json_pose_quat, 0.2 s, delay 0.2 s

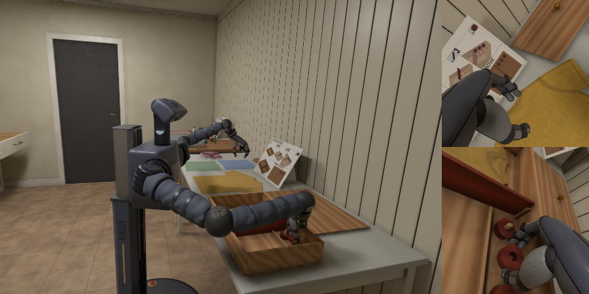R 637 -154 50, 8 -1 -100, 1 100 -1, 38, tips 15 19 124, 24 72 125, 6 72 125, -10 43 56, -22 42 51. L 399 538 203, 0 0 -100, -100 6 0, 45, tips 15 -17 125, 23 -77 126, 7 -77 125, -10 -40 66, -21 -39 60. Base. Camera 414 -1128 605, -8 97 -21, 99 9 4
{"right": {"position": [0.637, -0.154, 0.050], "rotation": [0.042, 0.006, 0.999, -0.003], "gripper": 0.038, "thumb": [0.015, 0.019, 0.124], "index": [0.024, 0.072, 0.125], "middle": [0.006, 0.072, 0.125], "ring": [-0.010, 0.043, 0.056], "little": [-0.022, 0.042, 0.051]}, "left": {"position": [0.399, 0.538, 0.203], "rotation": [0.000, 0.685, -0.729, -0.003], "gripper": 0.045, "thumb": [0.015, -0.017, 0.125], "index": [0.023, -0.077, 0.126], "middle": [0.007, -0.077, 0.125], "ring": [-0.010, -0.040, 0.066], "little": [-0.021, -0.039, 0.060]}, "base": [0.000, 0.000, 0.000]}

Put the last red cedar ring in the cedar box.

{"right": {"position": [0.637, -0.154, 0.046], "rotation": [0.038, 0.006, 0.999, -0.003], "gripper": 0.023, "thumb": [0.015, 0.026, 0.124], "index": [0.024, 0.068, 0.125], "middle": [0.006, 0.069, 0.124], "little": [-0.021, 0.041, 0.051]}, "left": {"gripper": 0.046, "thumb": [0.015, -0.016, 0.125]}}
